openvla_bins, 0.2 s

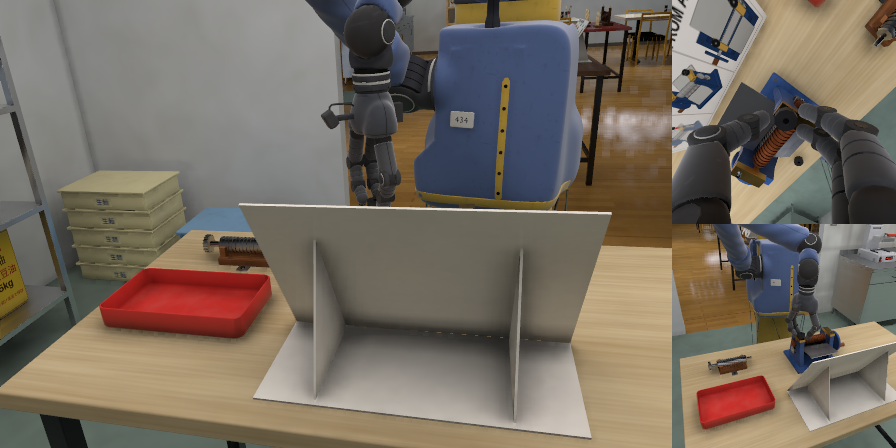R 68 -46 940, 7 93 37, -31 -33 89, 36, tips 0 -30 177, 15 28 178, -15 28 178. Camera 492, -7 -92 -38

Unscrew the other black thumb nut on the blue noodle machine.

127 128 128 134 199 155 61 128 128 128 128 128 128 128 128 128
